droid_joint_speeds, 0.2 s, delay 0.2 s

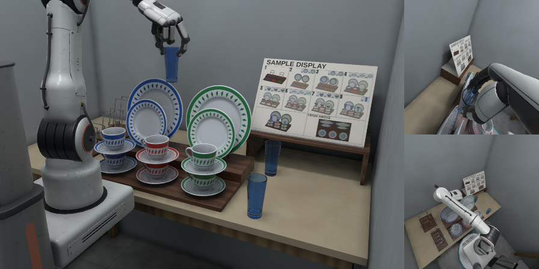R joints -16 6 82 -75 111 70, 607 0 1198, 20 -1 -98, 5 -100 2, 50, tips 22 30 176, 34 100 178, 9 102 178, -14 60 80, -31 60 72. Torso joints 454. Base. Camera -562 -669 1367, 85 39 -35, 42 -91 1

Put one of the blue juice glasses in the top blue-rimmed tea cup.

[-0.42, -0.42, 0.67, 0.02, 0.05, 0.56, 0.75, 0.000, 0.000, 0.000, 0.000, 0.000, 0.000, 0.000, 0.000, 0.000, 0.000, 0.000, 0.000, 0.000, 0.000, 0.000, 0.000, 0.000, 0.000, 0.00]
